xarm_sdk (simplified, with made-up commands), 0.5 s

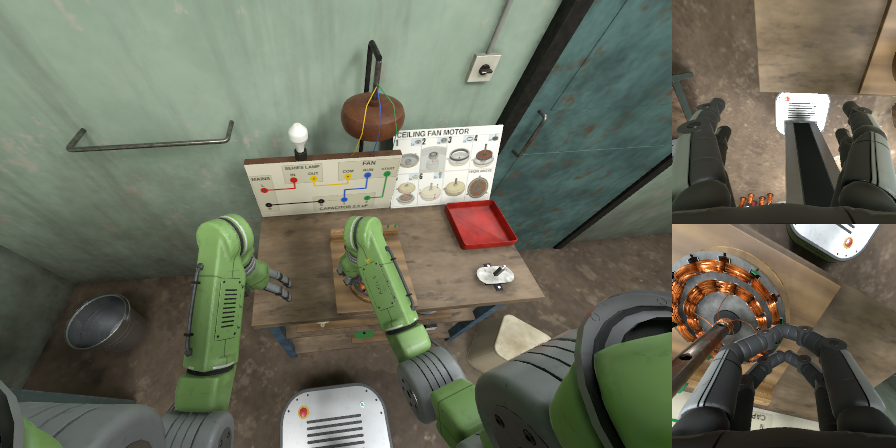R 449 -97 93, 8 3 -100, -43 90 -1, 0, tips 18 -4 145, 18 3 145, -18 6 147, -18 -6 147. L 380 160 187, 0 0 -100, 0 -100 0, 126, tips 18 74 147, 18 -74 147, -18 -74 147, -18 74 147. Base. Camera 104 -8 827, 60 -6 -80, -11 -99 0
right.set_servo_cartesian([448.6, -97.0, 93.2, -179.6, 4.9, -154.5])
right.set_gripper_position(0)
right.move_thumb(17.9, -4.4, 145.4)
right.move_index(18.4, 3.0, 144.6)
right.move_middle(-18.4, 5.8, 147.1)
right.move_ring(-18.4, -5.8, 147.1)
left.set_servo_cartesian([379.8, 159.6, 187.5, -180.0, 0.1, 0.0])
left.set_gripper_position(850)
left.move_thumb(18.4, 74.0, 146.6)
left.move_index(18.4, -74.1, 146.5)
left.move_middle(-18.4, -74.1, 146.5)
left.move_ring(-18.4, 74.1, 146.5)
base.move(0.0, 0.0, 0.0)

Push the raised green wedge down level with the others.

right.set_servo_cartesian([445.8, -97.7, 72.7, -179.8, 4.8, -154.6])
right.move_thumb(18.1, -0.1, 144.5)
right.move_index(18.4, -2.2, 143.3)
right.move_middle(-18.4, -4.4, 142.9)
right.move_ring(-18.4, 4.4, 142.8)
left.set_servo_cartesian([380.0, 159.6, 187.5, -180.0, 0.2, 0.0])
base.move(0.0, 0.1, 0.0)
